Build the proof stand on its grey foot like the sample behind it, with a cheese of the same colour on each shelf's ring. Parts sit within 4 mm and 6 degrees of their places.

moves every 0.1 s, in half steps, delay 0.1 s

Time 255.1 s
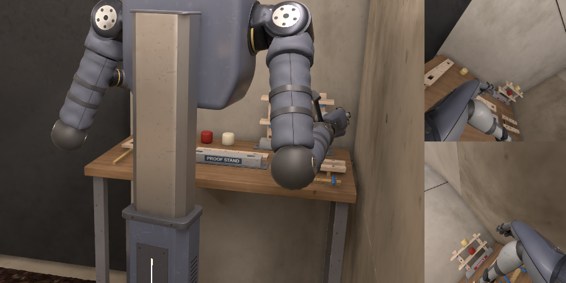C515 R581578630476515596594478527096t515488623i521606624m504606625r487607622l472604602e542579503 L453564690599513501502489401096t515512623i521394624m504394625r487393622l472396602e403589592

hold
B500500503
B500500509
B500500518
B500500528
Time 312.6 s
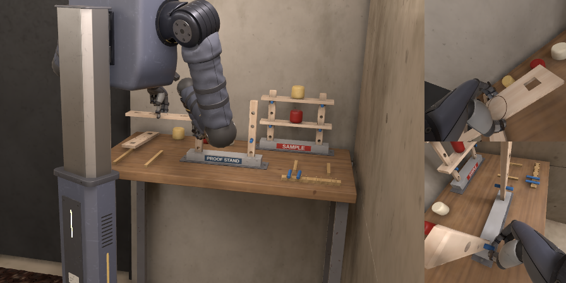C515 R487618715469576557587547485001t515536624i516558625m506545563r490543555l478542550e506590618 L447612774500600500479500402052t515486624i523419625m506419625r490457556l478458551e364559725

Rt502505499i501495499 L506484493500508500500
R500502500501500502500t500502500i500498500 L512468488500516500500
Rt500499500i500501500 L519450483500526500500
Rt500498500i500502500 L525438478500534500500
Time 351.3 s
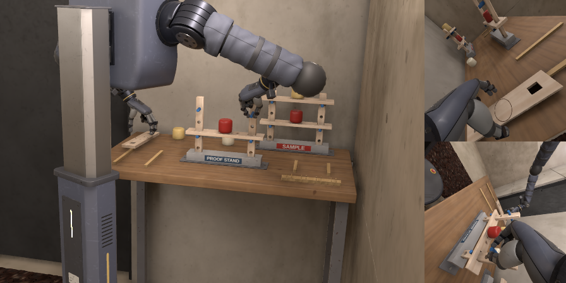C515 R533593697512587549403500523002t515533625i516556626m506544568r490542560l479541554e562546593 L426632781500600500403500523080t515501624i524406625m507406626r490460566l479461560e365551731

hold
hold
R501500508
R503500518501500502500
R504500524
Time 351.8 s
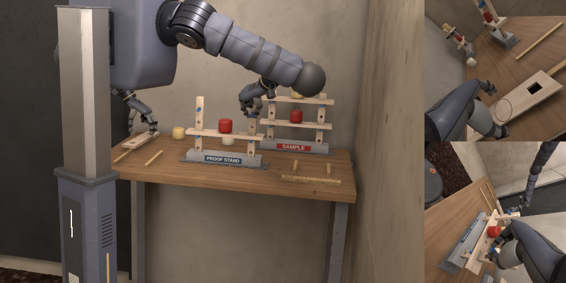C515 R534593698512587549403500523002t515533625i516556626m506544568r490542560l479541554e562547595 L426632781500600500403500523080t515501624i524406625m507406626r490460566l479461560e365551731

R505500526t501506498i501496499
R504500524
R505498522
R503498512
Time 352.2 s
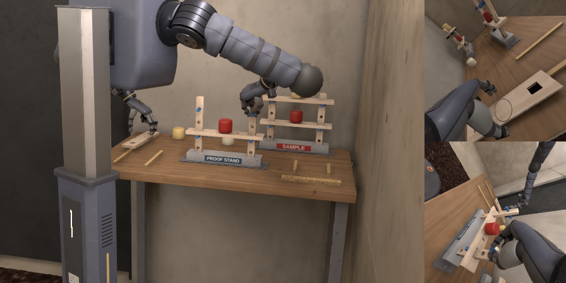C515 R535593704511587549403499523001t516534624i516557626m506544568r490542560l479541554e561548600 L426632781500600500403500523080t515501624i524406625m507406626r490460566l479461560e365551731

hold
Rt500504499
hold
Rt500503500i500496499 L500502500t500496500i500504500m500504500
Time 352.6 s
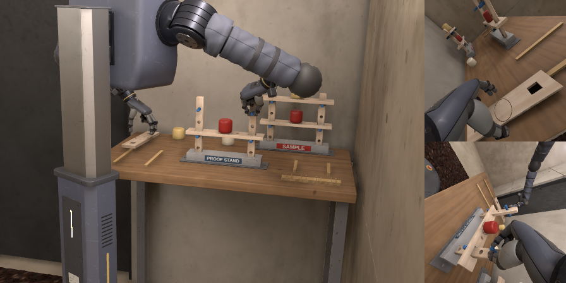C515 R535593705511587549403500523001t515534624i516557626m506544568r490542560l479541554e561548600 L426632781500600500403500523080t515501624i524406625m507406626r490460566l479461560e365551731

Rt500501500i500499500 L502518499t500495500i500505500m500505500
R500500500501500502500t500499500i500501500 L502534499t500495500i500505500
Rt500498500i500502500 L502538499t500495500i500505500m500505500
Rt500497500i500503500 L500532500t500495500i500505500m500505500e520512502
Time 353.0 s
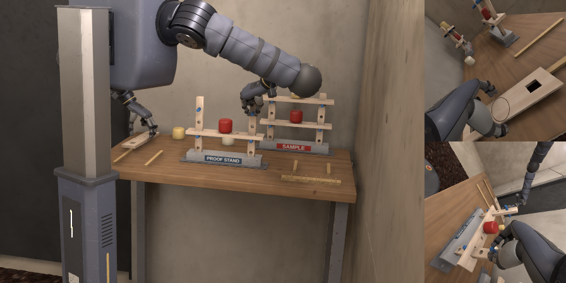C515 R535593705511586549403499523004t515532624i516558626m506544568r490542560l479541554e561548600 L426638781500600500403500523069t515495624i524411625m507411626r490460566l479461560e368554730

Rt500496500i499505500 L500518500t500495500i500505500m500505500
R499500498t500496500i499507500m500500502r500500502l500500502 L500506500500500500500t500496500i500505500m500505500
R497498482t500498500i499505499m500499503r500498503l500498503 L500500500t500496500i500505500m500505500
R494494461499500498500m500500505r500498503 Lt500496500i500505500m500505500
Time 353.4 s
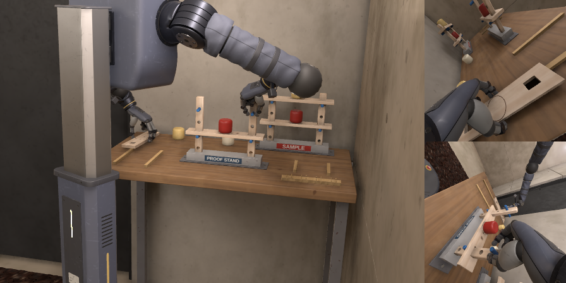C515 R535593704511586549403499523010t515529624i515563626m506544569r490541561l479541555e561548600 L426641781500600500403500523059t515491624i524417625m507416626r490460566l479461560e370555730

R497492438m500499503r500499503l500499503 Lt500496500i500505500m500505500
R505492420m500500502 Lt500499500i500501500m500501500
R513496409m500500502r500500502 Lt501489499i499505499m500505498r500499498l500499499
R520498409r500500502 Lt502477497i499509499m499510497r500500497l501500497
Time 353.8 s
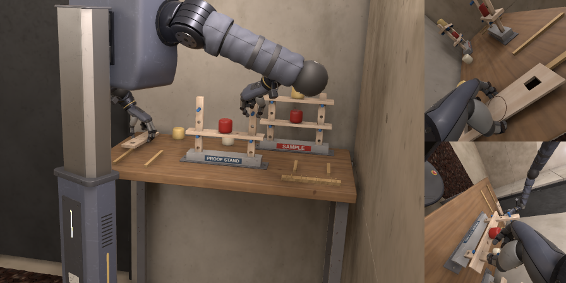C515 R535592687512586549403500523011t515529624i515565625m506543573r490540565l478539559e562543583 L426641781500600500403500523055t515490624i524420625m507419626r490460566l479461559e370555730

R523500412 Lt502469494i499514498m499514496
R524500418l500500501 Lr500500497l501499497
R516500436 Lt502470494i499516498m500515497r500500497l501499497
R510500457 Lr500500497
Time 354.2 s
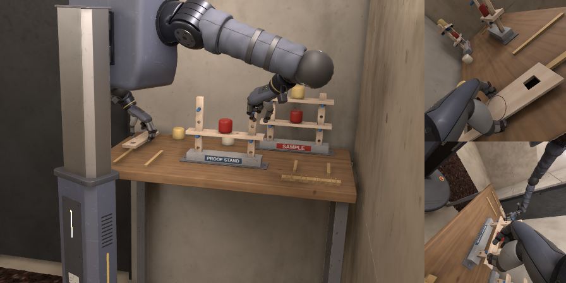C515 R540592669511586549403500523011t515529624i515565625m507543574r490540566l478539560e560535566 L426640781500600500403500523052t515487624i524420625m506420625r490460562l479460556e370555730

R507502480 Lr500500497l500500498
Lr500500497l500500498
hold
R500500500 Lt501470494r500499498l500499498
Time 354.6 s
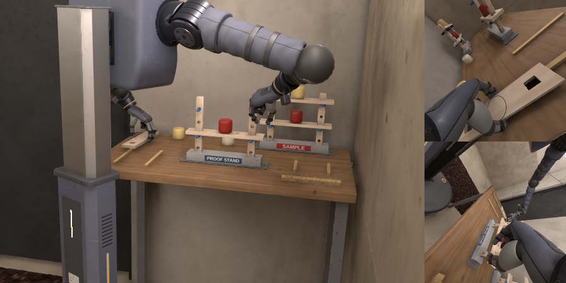C515 R541592667511587549403499523011t515529624i515565625m507543574r490540566l478539560e560533564 L426641781500600500403500523052t515488624i524421625m507421625r491460559l479460553e370555730

L499494498
L501476497500502500500
L507456495500504500500t502470494r499499499l500499499
L524438481500514500500
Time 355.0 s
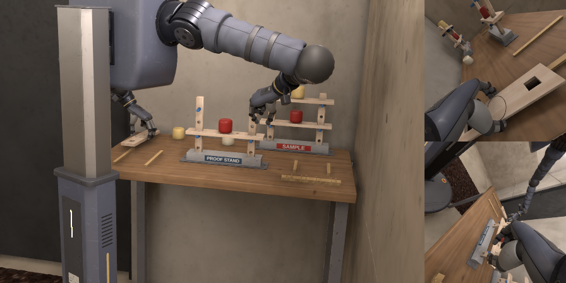C515 R541592667511587549403500523011t515529624i515565625m507543574r490540566l478539560e560533564 L427636781500600500403500524052t514488624i524421625m507420625r490459558l479459552e368552731

L543432464500526500500
L556434454499534498500t503470494r500499499
L561440450499538498500
L562442447500538500500e518482516
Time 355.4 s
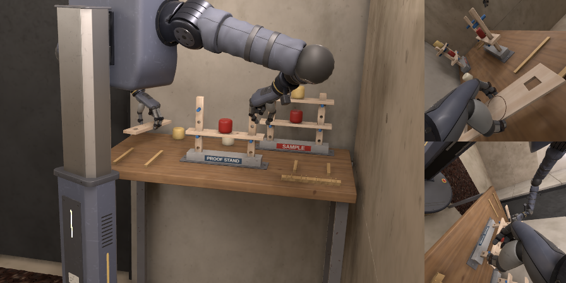C515 R541592667511587549403500523011t515529624i515565625m507543574r490540566l478539560e560533564 L438621772500600500412500547052t515488624i524421625m507420625r490458556l478458551e367548733

L562440447500538500500e523482518
L560436446499538498500e527486517
L559432444499538498500e531488517
L556428443500538500500e534486518
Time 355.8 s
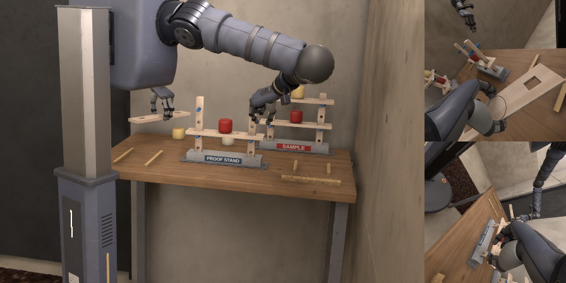C515 R541592667511587549403500523011t515529624i515565625m507543574r490540566l478539560e560533564 L451607760501600501429500570052t515488624i524421625m507420625r490458556l478458551e372544737

Re503494501 L555426441500538500500e538486518
L554422442499536498500
L551422441499536498500
L551424441500536500500
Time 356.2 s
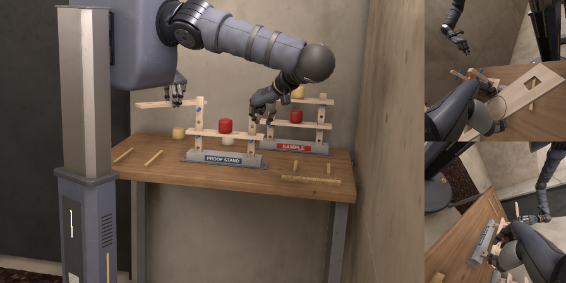C515 R541592667511586549403500523011t515529624i515565625m507543574r490540566l478539560e560532564 L462593748502600501448500586052t515488624i524421625m507420625r490458556l478458551e379542740

L555426441500536500500
L566434441499536498500
L576446444499538498500e595482509
L586460446500538500500e607480502
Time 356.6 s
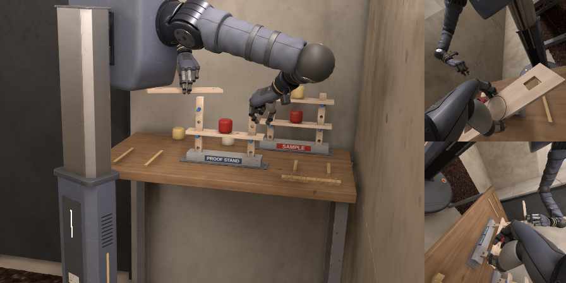C515 R541592667511587549403500523011t515529624i515565625m507543574r490540566l478539560e560532564 L477576734503600500478500598052t515488624i524421625m507420625r490458556l478458551e398538743

R500500500 L591470448500536500500
L597484452500534500500
L599494457502534499500
L598502460501532497500
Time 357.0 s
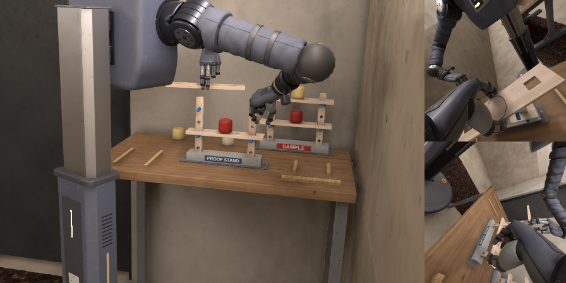C515 R541592667511587549403500523011t515529624i515565625m507543574r490540566l478539560e560532564 L498572723503600500505500600052t515488624i524421625m507420625r490458556l478458551e426534738

L590510461501530497500
L561524474502520499500
L528534488502508499500
L506524498
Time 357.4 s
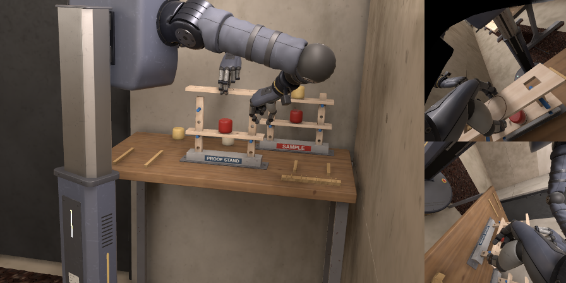C515 R541592666511587549403499523011t515529624i515565625m507543574r490540566l478539560e560532564 L512577717503600500520499598052t515488624i524421625m507420625r490458556l478458551e443534730

hold
hold
hold
L502500499500502500500
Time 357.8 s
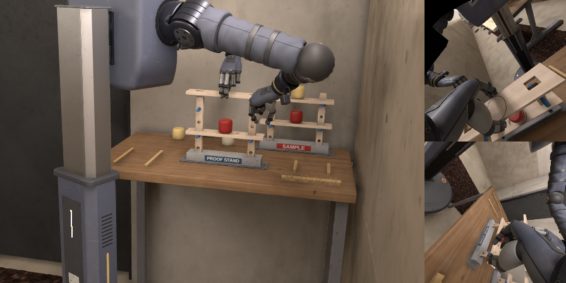C515 R541592667511587549403500523011t515529624i515565625m507543574r490540566l478539560e560532564 L512578717503600500520499598052t515488624i524421625m507420625r490458556l478458551e443534729

hold
L500500500500500500500
L499502503
L501504502
